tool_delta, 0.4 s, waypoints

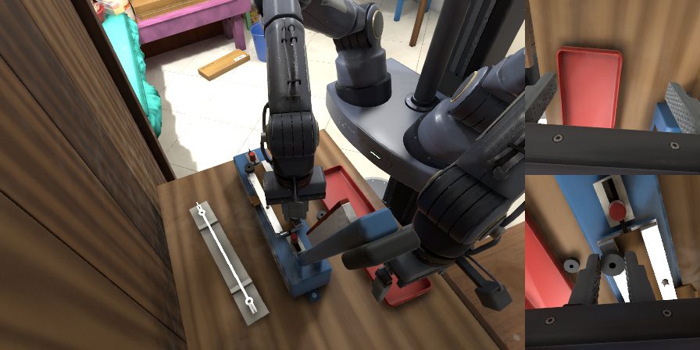R 12 561 363, 0 100 0, -100 0 -7, 24. L 194 541 206, 0 100 0, -94 0 -35, 110. Base. Camera 666, -8 76 64, 99 10 0

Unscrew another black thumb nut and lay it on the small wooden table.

R500500500500500397489 L500500501500500500500 B500500500
